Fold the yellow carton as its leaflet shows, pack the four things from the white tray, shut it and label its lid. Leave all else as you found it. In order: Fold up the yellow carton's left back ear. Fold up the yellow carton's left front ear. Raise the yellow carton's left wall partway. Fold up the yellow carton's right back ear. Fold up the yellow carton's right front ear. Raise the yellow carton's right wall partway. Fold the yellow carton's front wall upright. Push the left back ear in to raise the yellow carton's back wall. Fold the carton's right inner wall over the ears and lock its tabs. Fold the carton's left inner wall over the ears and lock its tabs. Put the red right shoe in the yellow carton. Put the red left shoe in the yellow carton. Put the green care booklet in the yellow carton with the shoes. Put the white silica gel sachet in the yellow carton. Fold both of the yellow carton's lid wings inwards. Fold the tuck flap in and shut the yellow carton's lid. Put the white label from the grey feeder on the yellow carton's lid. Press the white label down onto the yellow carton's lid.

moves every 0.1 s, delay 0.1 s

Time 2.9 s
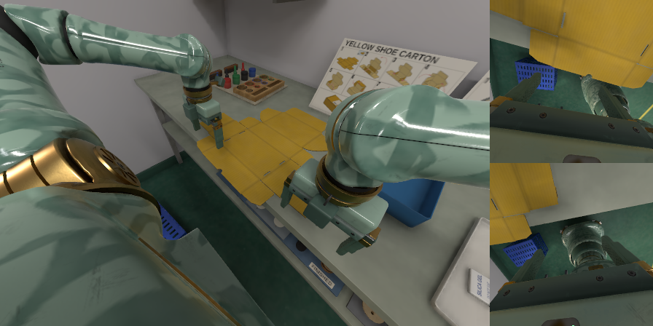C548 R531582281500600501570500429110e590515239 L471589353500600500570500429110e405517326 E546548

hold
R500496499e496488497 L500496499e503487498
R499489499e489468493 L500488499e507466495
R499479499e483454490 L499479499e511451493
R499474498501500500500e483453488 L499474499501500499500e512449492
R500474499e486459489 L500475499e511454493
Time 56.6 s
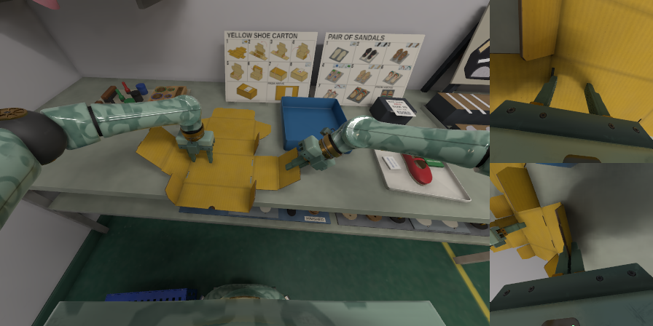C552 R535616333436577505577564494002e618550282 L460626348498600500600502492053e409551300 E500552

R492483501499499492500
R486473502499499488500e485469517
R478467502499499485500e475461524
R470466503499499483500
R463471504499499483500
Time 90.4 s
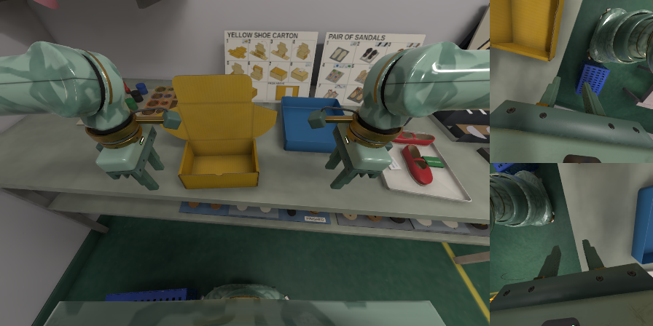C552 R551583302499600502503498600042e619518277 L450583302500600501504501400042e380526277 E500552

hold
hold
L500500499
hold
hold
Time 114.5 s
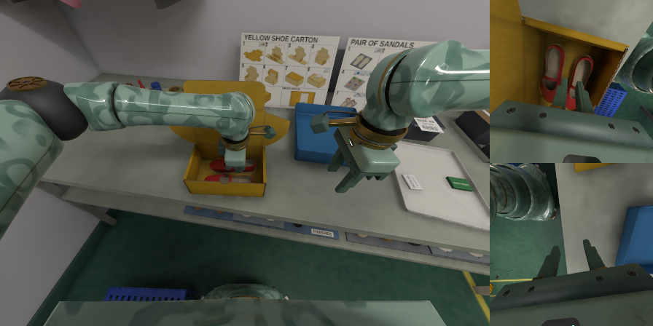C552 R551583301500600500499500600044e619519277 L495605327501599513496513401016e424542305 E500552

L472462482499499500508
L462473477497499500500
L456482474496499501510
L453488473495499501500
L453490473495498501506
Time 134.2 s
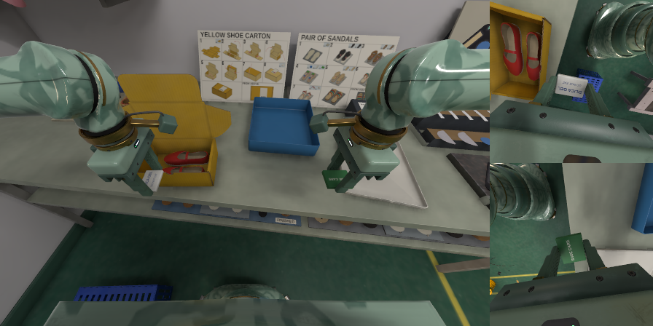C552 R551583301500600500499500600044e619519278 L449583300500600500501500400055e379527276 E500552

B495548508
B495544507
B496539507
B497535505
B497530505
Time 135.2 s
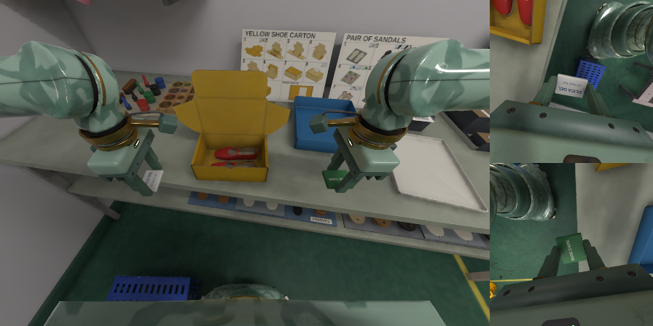C552 R551583301500600500499500600044e620519278 L449584300501600500501500400055e380527276 E500552

L501499499
hold
hold
hold
hold
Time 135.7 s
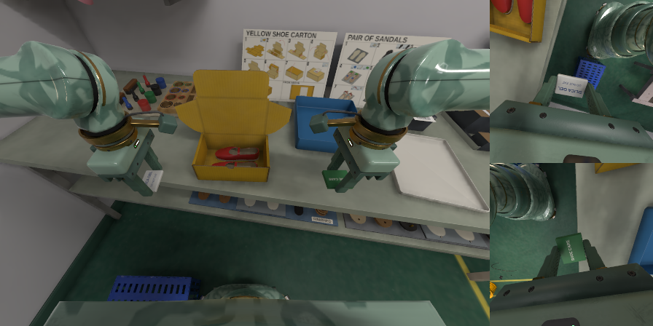C552 R551583301500600500499500600044e619519277 L448583300500600500501500400055e379527276 E500552

hold
R482503514500500500496 L500500500500500500496
R464506529500501500500
R455507536 L499500500
R455507537
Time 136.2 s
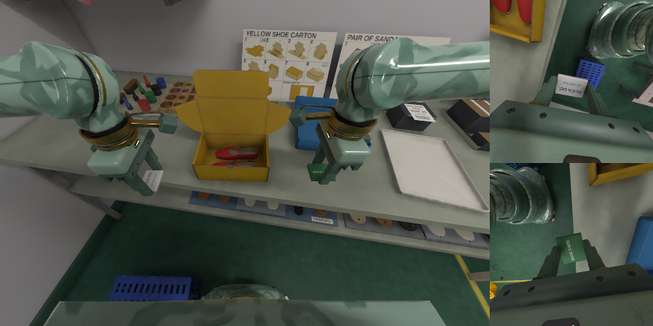C552 R542584308501600499500501600044e612518285 L448584300500600500501500400054e379527276 E500552

R456507536
R455507536501501501500
R455507536
R455508536502501500500
R455509536
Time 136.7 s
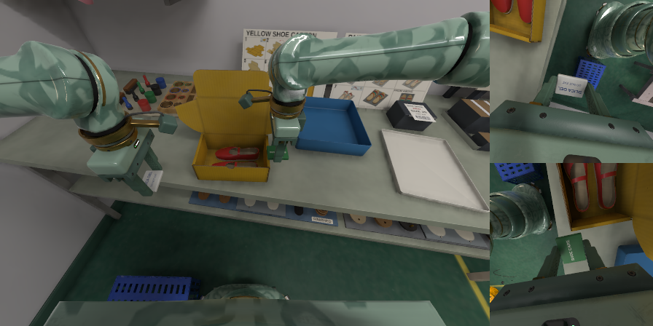C552 R519588327500600499501501600044e588520300 L449583300500600500501500400054e379527276 E500552

R456511535
R460519532501501501500
R466530528
R480541517
R492545506
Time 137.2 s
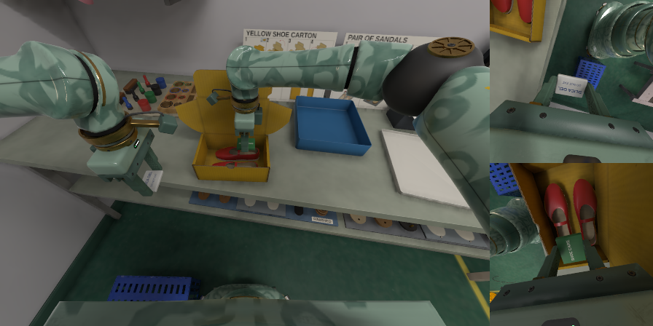C552 R498599343500600499502501600044e562530307 L449583300500600500501500400054e380527276 E500552

R500537500
R501525499501500500500
R501515500
R500511500
R500508500
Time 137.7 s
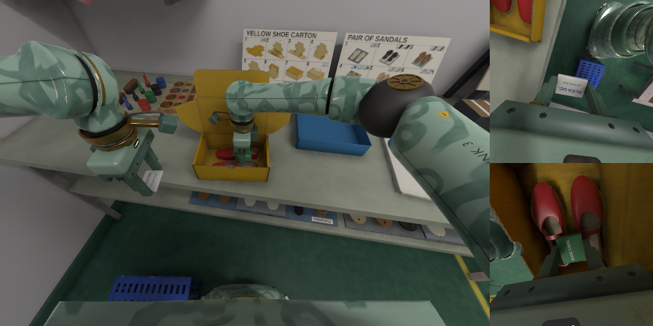C552 R498614344500600500502500600044e558541307 L449583300500600500501500400054e379527276 E500552

R500507499500500500512e498501500
R500504499
hold
hold
R501496499
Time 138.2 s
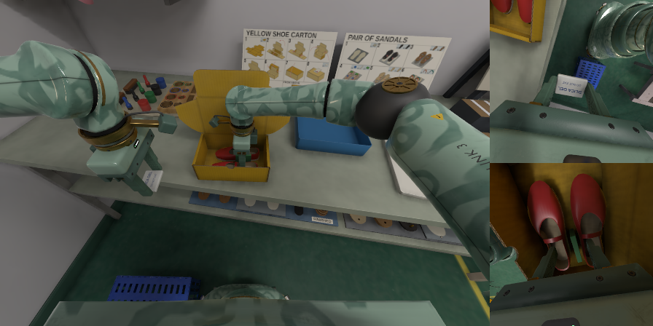C552 R497616343500600500502500600056e558542307 L449583300500600500501500400054e379527276 E500552

R502478499
R504459498 L502500503
R510450494 L513503518
R518452489 L525507535500501500500
R527456490499500502500 L532509544
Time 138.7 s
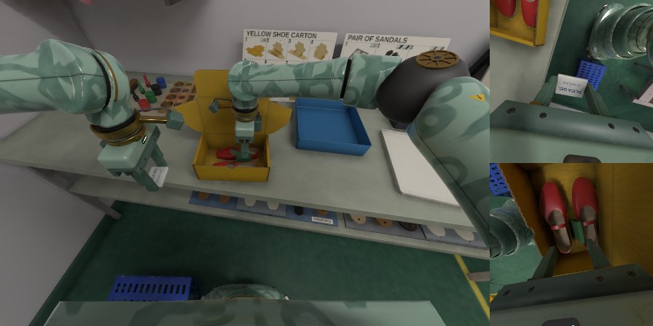C552 R500600342500600501502499600056e562534308 L452584305500600500501500400054e382527279 E500552

R533459492499500504494 L533509546
R537462494499500505500 L533508546
R538465496499500506494e544482485 L533508546501501500500
R540466497499500507500 L532510545
R540466498499500508492 L532513544502501499500
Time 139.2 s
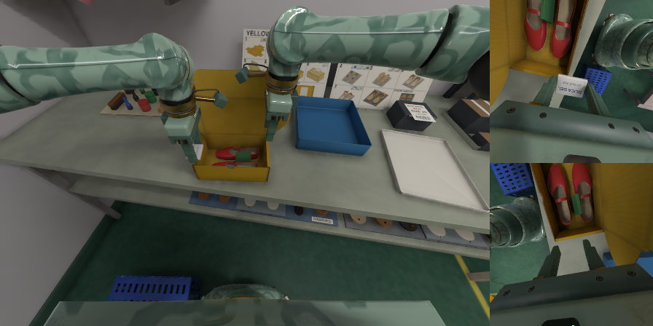C552 R518580339491600500502500600044e583522302 L468589329499600499499498400054e401530295 E500552

R539467503499500507500 L532521539502501499500
R536471512499500507493 L529527531
R524482528500500507500 L518520518
R512493542500500507493 L507508507
R501502550500500506500
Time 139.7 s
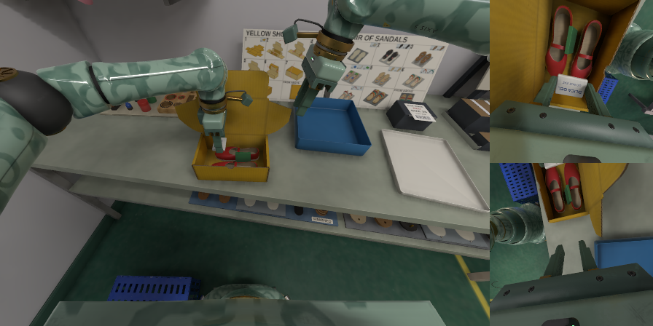C552 R534567346478598500502501600022e598520295 L481599344500600500498500400054e420538304 E500552

R497505549500501504500
R497505532500501502500
hold
hold
R500500499501500500500
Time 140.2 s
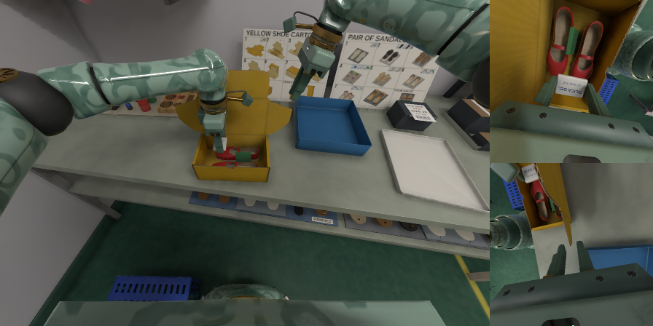C552 R534568362472596498502502600022e586525302 L481599344500600500498500400054e420538304 E500552

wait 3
R500499499
hold
R500499499
hold
hold
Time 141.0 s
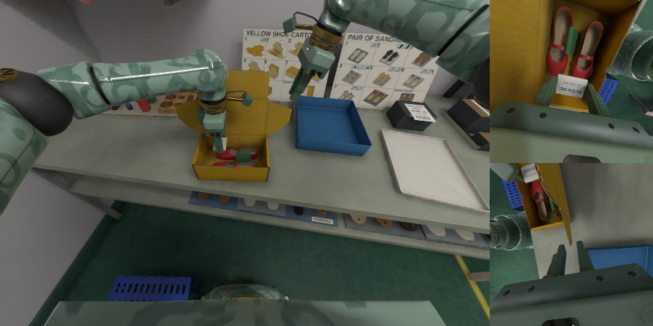C552 R534568362472596499502502600022e587525302 L481599344500600500498500400054e420538304 E500552

R499499499
hold
L500510499
L500530498500501500500
L500539498
L500531499
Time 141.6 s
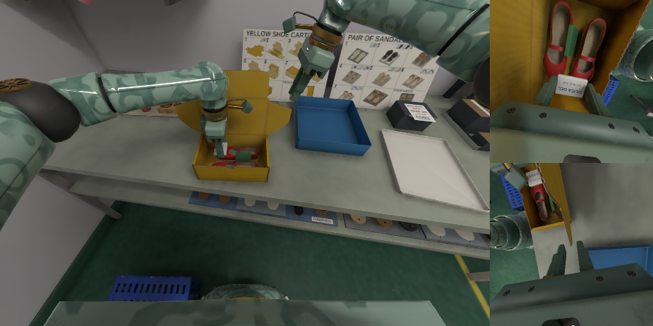C552 R534568362472596499502502600022e587525302 L481607344500600499497499400054e420542304 E500552

L500518499
L500511499
L500508499
L500508500
L500506500500500500513
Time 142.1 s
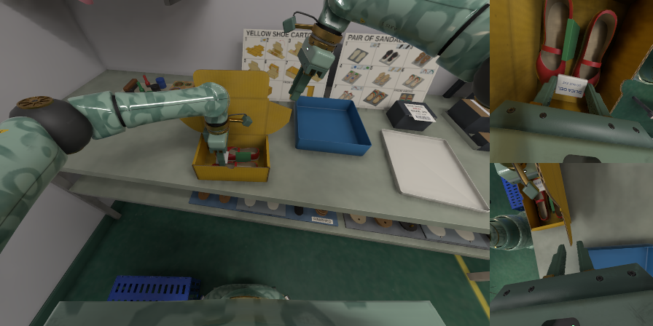C552 R534568362472596499502502600022e587525302 L481616343500600500497500400054e421548304 E500552

hold
L500500499
hold
L499488499
L498466498
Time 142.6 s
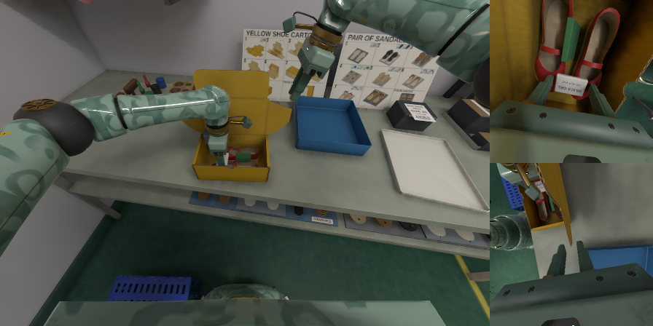C552 R534568362472596499502502600022e587525302 L481617343500600500497500400067e421550304 E500552

L492451495
L484449491
L474455490500500498500
L465462492499500494500
L459468495499500489492
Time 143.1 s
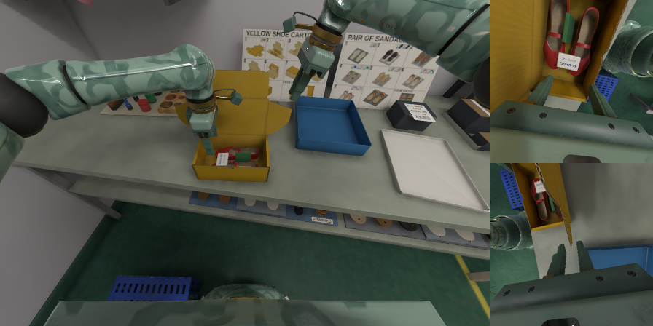C552 R534568362472596499502502600022e587525302 L473594340502600501497501400067e412537301 E500552

L455472498499500485500
L454474500499500483491
L455475500499500483500
L456476503499500483491
L456476508499500483500
